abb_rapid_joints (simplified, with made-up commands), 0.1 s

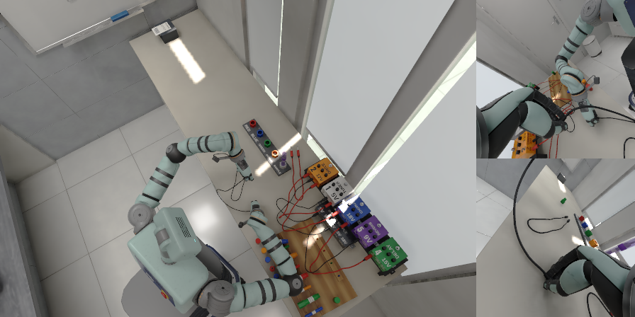R joints 66 51 -50 121 76 -83 58, 493 -62 13, 0 0 -100, 72 69 0, 6, tips 12 28 105, 18 46 106, 3 48 105. L joints 107 43 -47 78 147 -107 3, 527 11 283, 0 0 -100, 12 99 0, 6, tips 13 -28 105, 18 -45 105, 3 -48 105. Torso joints 143. Base. Camera 218 -372 1509, 26 34 -90, 68 -73 -8
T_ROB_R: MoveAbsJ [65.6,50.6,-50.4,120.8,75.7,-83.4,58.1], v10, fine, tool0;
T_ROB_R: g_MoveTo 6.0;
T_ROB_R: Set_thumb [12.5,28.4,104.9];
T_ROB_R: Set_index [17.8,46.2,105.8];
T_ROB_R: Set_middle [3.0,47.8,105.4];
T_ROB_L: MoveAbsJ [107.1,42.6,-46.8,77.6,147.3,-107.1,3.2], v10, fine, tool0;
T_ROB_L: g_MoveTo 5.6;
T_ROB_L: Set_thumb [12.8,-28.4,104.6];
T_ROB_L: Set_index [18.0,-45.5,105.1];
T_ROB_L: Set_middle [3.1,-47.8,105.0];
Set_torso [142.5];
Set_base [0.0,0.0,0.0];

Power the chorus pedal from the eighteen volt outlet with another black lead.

T_ROB_R: MoveAbsJ [66.3,50.9,-50.2,121.3,76.6,-83.9,58.6], v30, fine, tool0;
T_ROB_R: g_MoveTo 0.0;
T_ROB_R: Set_thumb [13.5,43.9,100.1];
T_ROB_R: Set_index [17.1,37.3,101.9];
T_ROB_R: Set_middle [3.2,42.9,103.5];
T_ROB_L: MoveAbsJ [107.0,43.0,-46.9,78.2,147.0,-106.7,3.7], v30, fine, tool0;
T_ROB_L: g_MoveTo 0.0;
T_ROB_L: Set_thumb [14.0,-41.8,100.3];
T_ROB_L: Set_index [17.0,-37.8,102.3];
T_ROB_L: Set_middle [3.5,-43.9,103.2];
Set_base [-0.1,0.1,0.0];
